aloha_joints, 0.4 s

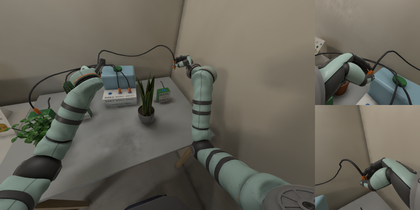R joints 50 13 20 109 31 -74 75, 680 -272 280, 76 52 -40, 64 -69 33, 8, tips 13 31 103, 20 51 105, 5 51 104. L joints 64 17 -19 90 13 -91 132, 729 108 236, 76 -40 -51, -54 -83 -15, 9, tips 13 -31 103, 19 -52 105, 5 -52 104. Torso joints 163. Base. Head -16 34. Camera 200 -25 517, 65 -23 -73, -27 -96 6
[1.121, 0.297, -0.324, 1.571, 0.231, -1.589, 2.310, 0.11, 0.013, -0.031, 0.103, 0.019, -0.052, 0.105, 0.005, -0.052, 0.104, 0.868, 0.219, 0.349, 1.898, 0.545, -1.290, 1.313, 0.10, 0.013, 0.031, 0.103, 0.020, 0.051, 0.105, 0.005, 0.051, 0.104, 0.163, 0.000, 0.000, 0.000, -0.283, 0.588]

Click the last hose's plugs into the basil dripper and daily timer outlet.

[1.000, 0.275, -0.473, 1.405, -0.280, -1.211, 2.665, 0.00, 0.015, -0.048, 0.095, 0.018, -0.042, 0.102, 0.004, -0.044, 0.100, 0.675, 0.215, 0.181, 1.794, 0.340, -0.860, 1.465, 0.00, 0.015, 0.050, 0.095, 0.018, 0.041, 0.101, 0.004, 0.042, 0.100, 0.163, 0.000, 0.000, 0.000, -0.282, 0.587]
